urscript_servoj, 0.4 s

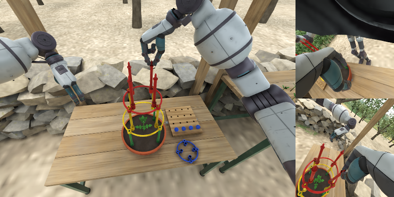R joints 78 26 -42 102 84 -92 -13, 635 12 635, -1 1 -100, 20 98 1, 0, tips 21 45 153, 24 69 155, 9 56 79. L joints 91 69 -80 96 124 -96 -97, 545 393 481, -2 -1 -100, 60 80 -2, 56, tips 22 -19 153, 33 -96 154, 9 -96 154. Torso joints 547. Head 3 46. Camera 136 4 908, 70 4 -72, 5 -100 0
servoj([1.3656, 0.4547, -0.7396, 1.7888, 1.4615, -1.6143, -0.2295]) # right
rq_move(255) # right
set_thumb([0.021, 0.045, 0.153]) # right
set_index([0.024, 0.069, 0.155]) # right
set_middle([0.009, 0.056, 0.079]) # right
servoj([1.5817, 1.1979, -1.4047, 1.6746, 2.1579, -1.6747, -1.7016]) # left
rq_move(134) # left
set_thumb([0.022, -0.019, 0.153]) # left
set_index([0.033, -0.096, 0.154]) # left
set_middle([0.009, -0.096, 0.154]) # left
set_torso([0.547])
set_head([0.0509, 0.8004])

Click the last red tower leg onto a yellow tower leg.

servoj([1.3710, 0.4531, -0.7421, 1.7871, 1.4621, -1.6207, -0.2265]) # right
set_thumb([0.021, 0.043, 0.153]) # right
set_index([0.024, 0.070, 0.155]) # right
set_middle([0.009, 0.056, 0.080]) # right
rq_move(135) # left
set_thumb([0.022, -0.020, 0.153]) # left
set_index([0.033, -0.096, 0.155]) # left
